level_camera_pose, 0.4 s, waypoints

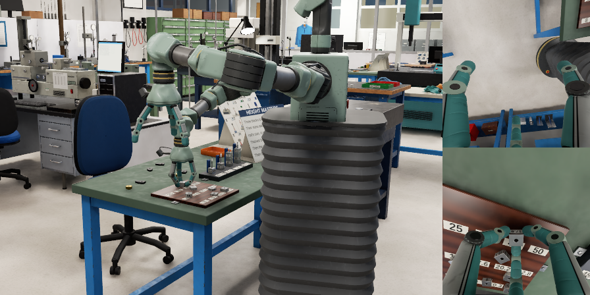R -150 567 1924, 0 100 0, 68 0 73, 25, tips 0 -21 146, 18 10 146, -18 10 146. L -155 278 1395, 0 100 0, 22 0 97, 142, tips 0 82 147, 71 -41 147, -71 -41 147. Base. Camera 582, 0 22 98, 100 -1 0
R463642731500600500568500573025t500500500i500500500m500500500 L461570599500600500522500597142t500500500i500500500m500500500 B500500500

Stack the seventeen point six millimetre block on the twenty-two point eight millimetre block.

R463642731500600500568500573010t500505498i494496497m506497497
